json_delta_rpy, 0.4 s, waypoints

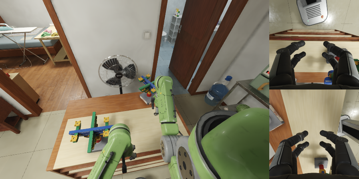R 433 -359 1050, 0 1 -100, -96 27 0, 32, tips 19 -24 147, 18 24 147, -18 24 147, -18 -24 147. L 272 -52 1035, 1 0 -100, 28 96 0, 50, tips 19 33 147, 18 -33 147, -18 -33 147, -18 33 146. Base. Head -25 45. Camera 105 -35 1684, 64 -30 -70, -42 -91 0

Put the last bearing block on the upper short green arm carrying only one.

{"right": {"position": {"x": 0.5, "y": -0.1, "z": -0.2}, "rotation": {"roll": -0.2, "pitch": -0.1, "yaw": 0.0}, "thumb": {"thumb_x": 0.0, "thumb_y": -0.1, "thumb_z": 0.0}, "index": {"index_x": 0.0, "index_y": -0.3, "index_z": -0.2}, "middle": {"middle_x": 0.0, "middle_y": 0.1, "middle_z": -0.1}, "ring": {"ring_x": 0.0, "ring_y": -0.7, "ring_z": -0.1}}, "left": {"position": {"x": -1.8, "y": 0.8, "z": -2.0}, "rotation": {"roll": 0.3, "pitch": 0.9, "yaw": -0.4}, "grip": 0.40, "thumb": {"thumb_x": 0.0, "thumb_y": 0.2, "thumb_z": 0.0}, "index": {"index_x": 0.0, "index_y": -0.3, "index_z": 0.2}, "middle": {"middle_x": 0.0, "middle_y": -0.2, "middle_z": 0.2}, "ring": {"ring_x": 0.0, "ring_y": 0.1, "ring_z": -0.1}}, "base": {"forward": 0.0, "left": 0.1, "turn_left": 0.0}, "head": {"pan": 0.1, "tilt": 0.0}}
